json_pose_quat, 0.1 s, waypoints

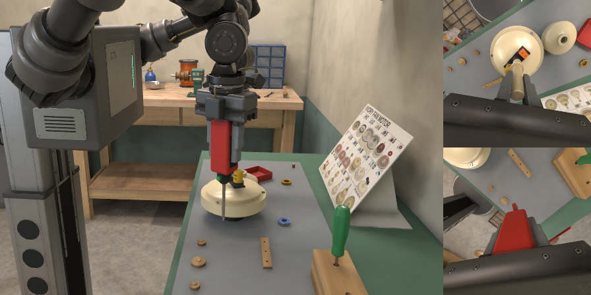R 416 -261 294, 0 0 -100, 87 -50 0, 42. L 425 2 243, 0 0 -100, 62 78 0, 18. Base. Camera 463 -957 539, -7 95 -32, 100 8 2
{"right": {"position": [0.416, -0.261, 0.294], "rotation": [0.001, -0.865, -0.502, 0.000], "gripper": 0.042}, "left": {"position": [0.425, 0.002, 0.243], "rotation": [0.001, 0.330, 0.944, -0.001], "gripper": 0.018}, "base": [0.000, 0.000, 0.000]}

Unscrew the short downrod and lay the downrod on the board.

{"right": {"position": [0.415, -0.261, 0.295], "rotation": [0.000, -0.866, -0.500, 0.000], "gripper": 0.030}, "left": {"position": [0.425, 0.002, 0.251], "gripper": 0.009}}
